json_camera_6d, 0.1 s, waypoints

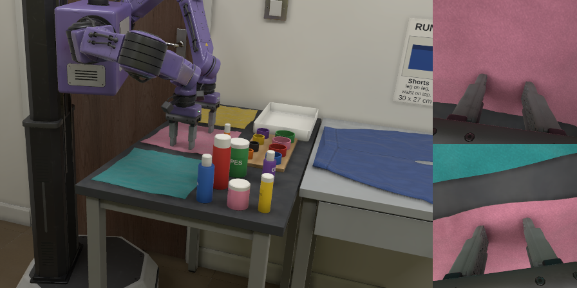R -103 -3 1453, -7 94 35, -94 -17 29, 49. L -46 -55 1608, -7 94 34, -94 -17 28, 49. Base. Camera 517, 7 -94 -34
{"right": {"position": [-0.103, -0.003, 1.453], "rotation": [-0.327, 0.307, -0.894, -0.943, -0.172, 0.286], "gripper": 0.049}, "left": {"position": [-0.046, -0.055, 1.608], "rotation": [-0.325, 0.302, -0.896, -0.944, -0.170, 0.284], "gripper": 0.049}, "base": [0.000, 0.000, 0.000]}

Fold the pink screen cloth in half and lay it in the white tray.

{"right": {"position": [-0.103, -0.001, 1.453], "rotation": [-0.326, 0.307, -0.894, -0.943, -0.171, 0.286], "gripper": 0.049}, "left": {"position": [-0.046, -0.053, 1.608], "rotation": [-0.325, 0.303, -0.896, -0.943, -0.170, 0.285], "gripper": 0.049}, "base": [0.000, 0.000, 0.000]}
